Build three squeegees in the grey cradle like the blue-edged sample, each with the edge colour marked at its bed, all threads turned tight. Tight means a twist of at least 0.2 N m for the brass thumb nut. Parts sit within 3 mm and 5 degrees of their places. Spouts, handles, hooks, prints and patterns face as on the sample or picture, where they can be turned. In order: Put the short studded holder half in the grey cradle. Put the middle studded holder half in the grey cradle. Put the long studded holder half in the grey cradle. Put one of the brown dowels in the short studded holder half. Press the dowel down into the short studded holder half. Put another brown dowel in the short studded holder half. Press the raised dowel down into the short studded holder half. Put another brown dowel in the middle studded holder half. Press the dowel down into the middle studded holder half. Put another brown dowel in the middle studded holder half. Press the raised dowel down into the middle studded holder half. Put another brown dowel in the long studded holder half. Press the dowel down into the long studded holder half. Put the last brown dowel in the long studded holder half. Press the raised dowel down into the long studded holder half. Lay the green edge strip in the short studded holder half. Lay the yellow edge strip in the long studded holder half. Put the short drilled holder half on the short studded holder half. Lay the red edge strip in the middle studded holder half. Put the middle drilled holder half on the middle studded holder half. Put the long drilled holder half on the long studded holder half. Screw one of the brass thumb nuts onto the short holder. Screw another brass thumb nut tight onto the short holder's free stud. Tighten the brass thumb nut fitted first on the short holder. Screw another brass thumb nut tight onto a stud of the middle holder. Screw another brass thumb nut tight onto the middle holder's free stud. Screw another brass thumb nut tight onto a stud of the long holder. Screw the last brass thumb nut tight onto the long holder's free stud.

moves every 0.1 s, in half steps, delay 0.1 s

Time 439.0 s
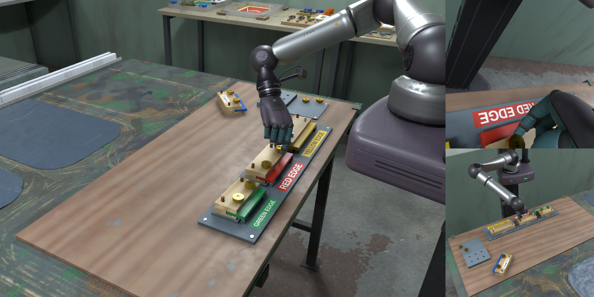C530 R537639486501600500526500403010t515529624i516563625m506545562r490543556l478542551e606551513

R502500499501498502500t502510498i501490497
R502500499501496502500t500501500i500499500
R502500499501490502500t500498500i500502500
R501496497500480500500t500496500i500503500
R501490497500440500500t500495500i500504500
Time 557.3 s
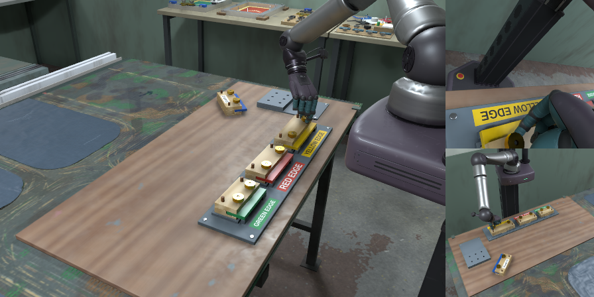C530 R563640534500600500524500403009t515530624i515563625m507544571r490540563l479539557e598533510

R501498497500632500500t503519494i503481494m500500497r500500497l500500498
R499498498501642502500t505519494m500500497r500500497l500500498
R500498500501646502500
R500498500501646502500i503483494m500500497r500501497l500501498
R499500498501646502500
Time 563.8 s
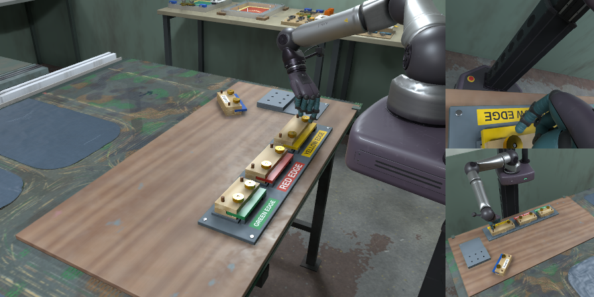C530 R564638534499600501547501412021t513522624i516572625m507544566r490542558l478540553e615551511

R501504497499358498500m499500506r500500504l500500503e462466503
R501512497501364497500r500501503l500500502
R501512497501400497500m500499503r500500502l500500502
R499506498m500500502r500500502
hold
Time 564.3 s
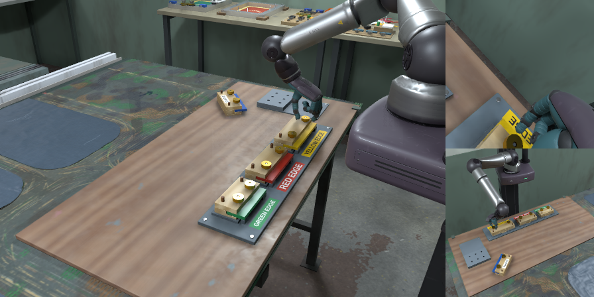C530 R564639534499600501598501479019t514523624i515571625m506543573r490541564l478539559e608544512

Rr500500501
hold
R501500497500500500500
Rt501503501i500495500
hold
Rt501504500i500495500
Rt500505500i500495500
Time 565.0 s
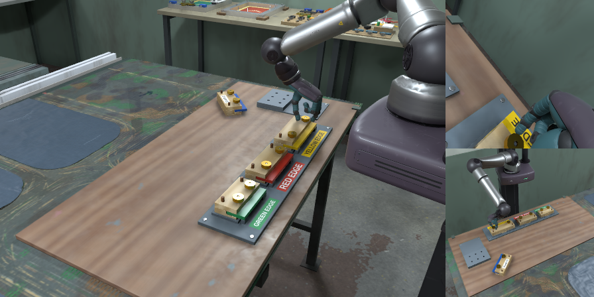C530 R564640534500600501599500484016t515525625i515568626m506544574r490541566l478539559e607543512

Rt500505500i500495500
Rt500499500i500494500
Rt500504499i500495499
Rt501512496i502488496m500500497r500500498l501500498
R499498498t502518495i503485494r500500497
Rt501514496i502488496m500500497l501500497
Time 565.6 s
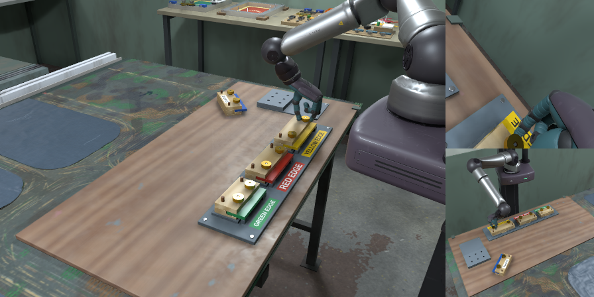C530 R564640534500600501599500484011t515527624i515563626m506544574r490541565l479539559e607543512

R499498498500508500500m500500497r500500497
R501498497500524500500t501515496i502486496m500500497r500500497l500500498
R501498497500528500500t500515496i502486495m500500497l500500498
R501498497500522500500i502485495m500500497r499500497l500500498
Rt502516496m500500497l500501498
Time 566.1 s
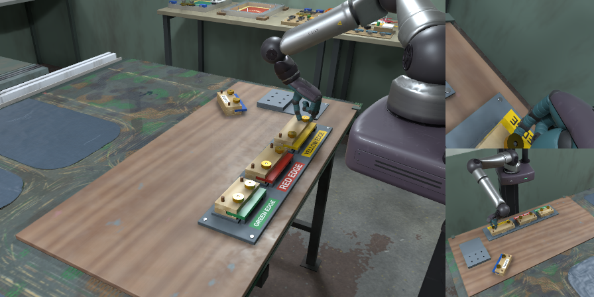C530 R564640534500600501597500475010t515529624i516563625m506544569r491540561l479539555e607544512

Rt503516495i502485495m500500497r500501497l500501498
Rm500500497l500501498
Rt503517495m500500497r500501498l500501498
Rt504521493i503480492m500501498r499501499
Rt506534485i506468484m500501500
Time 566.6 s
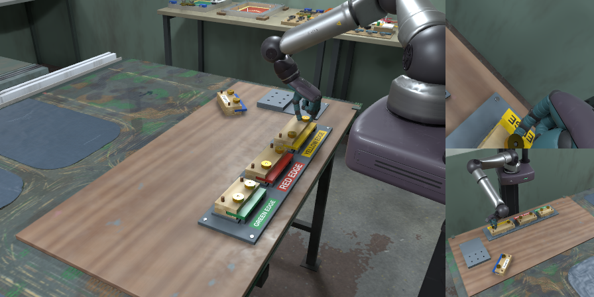C530 R564640534500600500596500471009t514529624i515563625m506544564r490541557l478541552e607545512

R499498498500504500500t507542478i508461477r500501500
R499496498500520500500i509461477
R501496497500538500500t507542478i509460476m500500499r500501499l500501500e507518501
R502496499501548502500
R501498497501548502500i509459476
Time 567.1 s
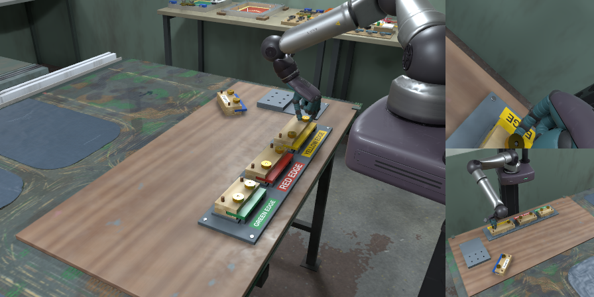C530 R564640534500600500591500459008t512531624i515562625m506545563r490543556l478542551e607546512

R501498497501546502500
R499498498500544500500
R499498498500544500500t514541478
R499496498500544500500
R500496496501544502500
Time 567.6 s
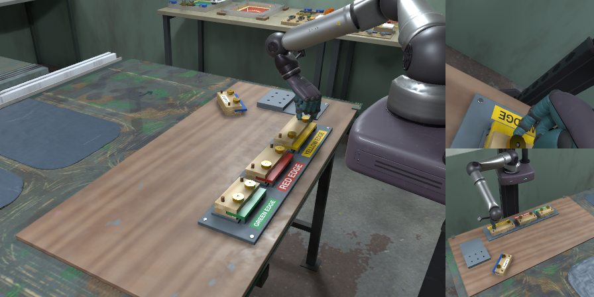C530 R564640534500600501574500433007t508531623i516562625m506545563r490543556l478542551e609549512

R500498496501544502500t517541478
R501498497501544502500
R499498498500544500500
R499496498500546500500t518542478i508460477
R499496498500544500500
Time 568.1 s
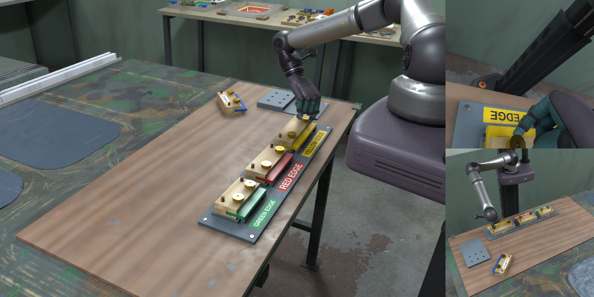C530 R564640534500600501551500414007t507531623i517562625m506545563r490543556l478542551e612551512

R499496498501532502500t519542477
hold
R499498498
Rt521542477i508461477
hold
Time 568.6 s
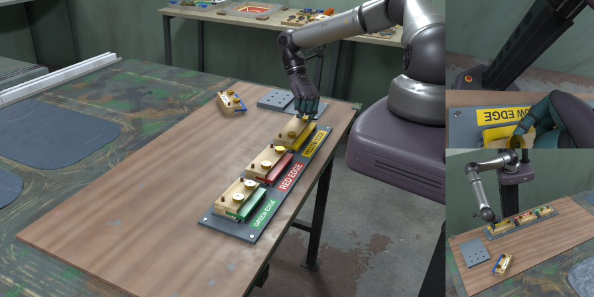C530 R564640534500600501537501407007t508531623i517562625m506545563r490543556l478542551e615552511

hold
hold
Rt520543476i508461478
hold
hold
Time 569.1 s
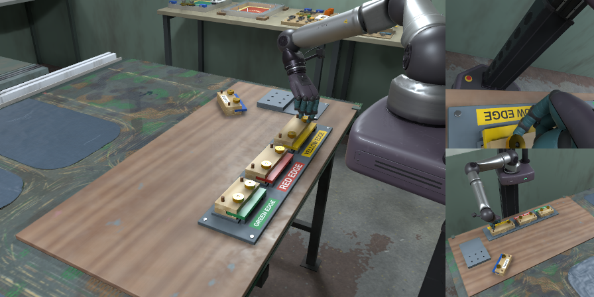C530 R564640534500600501537501407007t509531623i516562625m506545563r490543556l478542551e615552511

Rt512524492i503478492
R501494497t499500500i500499500
Rt500498500i500502500
R501492497t500496500i499504500
R499480498t502490500i499510500m500499503r500499502l500499501
R501464497500500500500t505477500i499523500m500499507r500497503l501497503e507488497
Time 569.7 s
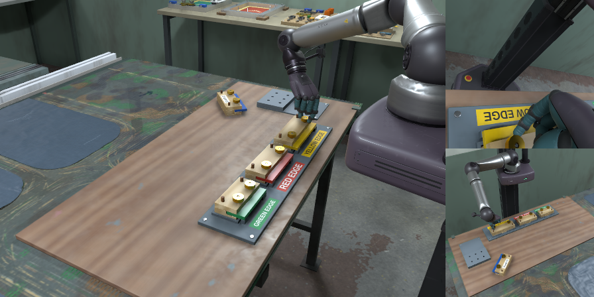C530 R564639534500600501536501407012t509528624i517565625m506545563r490543556l478542551e615551511

R509436501500494500500t505482500i499517500m500498507r500498506l500499503
R517414504500486500500t504489500m500499507r500499504l501499505
R532404510500476500500t502498500m500500505r500500503l501499504
R546406516500466500500t501501501r500500502l501499504e502420484
R557414522499458498500r500500502e493402477
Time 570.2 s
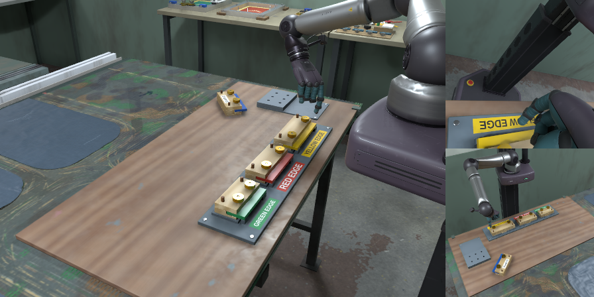C530 R566627535500600501542501409040t515508624i515584626m506543572r490540562l478540557e617545510

R564422528499456498500t500501500m500500501r500500502l500500502e484392472
R566426529499456498500r500500502e487402469
R563432526500460500500r500500502e498420468
R554442521500470500500e497436473
R541456515500482500500e493448477
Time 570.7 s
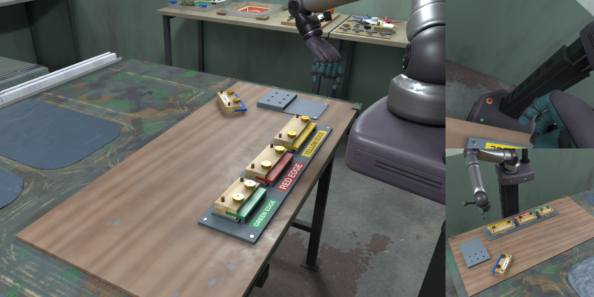C530 R578612541500600501566501425039t515509624i515584626m506543574r490540565l478539559e617526504

R525474509
R512486504
hold
hold
hold
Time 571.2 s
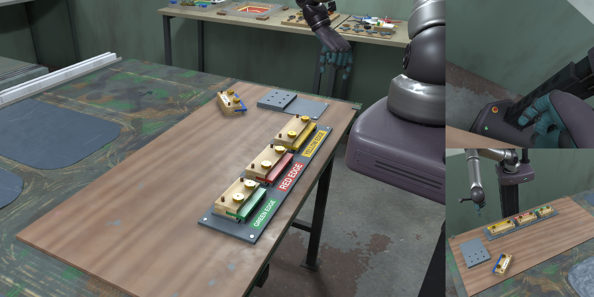C530 R583606543499600500572501430039t515509624i515584626m506543574r490540566l478539560e616519501

hold
hold
hold
hold
hold
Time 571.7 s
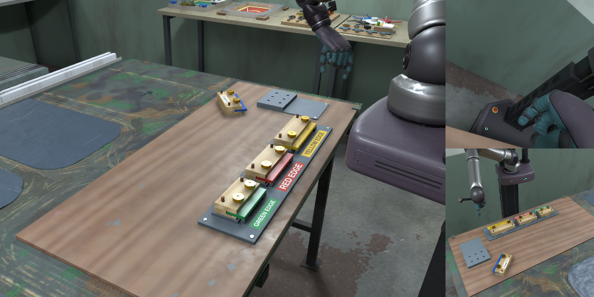C530 R583606543499600500572501430039t515509624i515584626m506543574r490540566l478539560e616519501

hold
hold
hold
hold
hold
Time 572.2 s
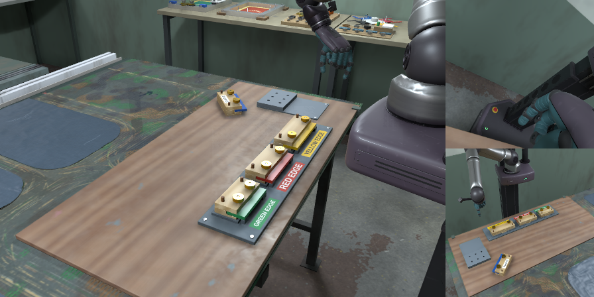C530 R583606543499600500572501430039t515509624i515584626m506543574r490540566l478539560e616519501

done
